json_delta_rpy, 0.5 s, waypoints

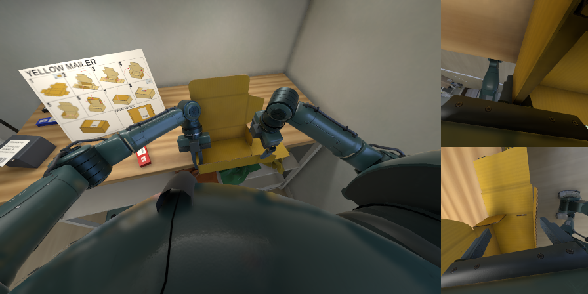R 397 -223 876, 22 0 -98, -97 -5 -22, 104. L 391 5 807, -47 1 -88, -3 -100 0, 9. Base. Head -13 54. Camera 98 -15 1302, 58 -13 -80, -22 -98 0

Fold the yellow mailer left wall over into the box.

{"right": {"position": {"x": -5.9, "y": -10.5, "z": 14.1}, "rotation": {"roll": -0.3, "pitch": 0.3, "yaw": 20.0}, "grip": 0.48}, "left": {"position": {"x": 0.1, "y": -0.9, "z": -10.2}, "rotation": {"roll": -0.1, "pitch": 1.0, "yaw": 0.0}, "grip": 0.00}}
